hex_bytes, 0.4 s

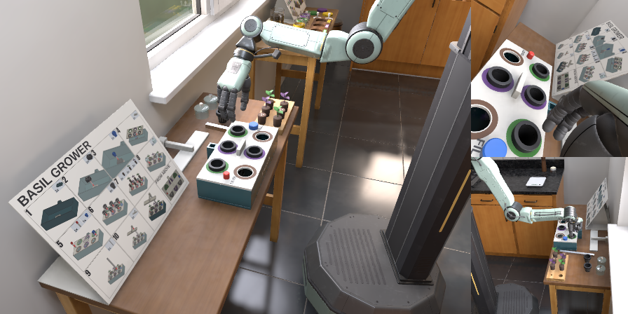R 0 597 1044, -1 100 -1, -54 -1 -84, 62, tips 20 15 148, 31 96 150, 9 96 150, -13 49 79. Base. Camera 730, 0 60 80, 100 1 0

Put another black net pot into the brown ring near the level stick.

48053D8D180880B9E2777800800800800800800800800800800800800800800800
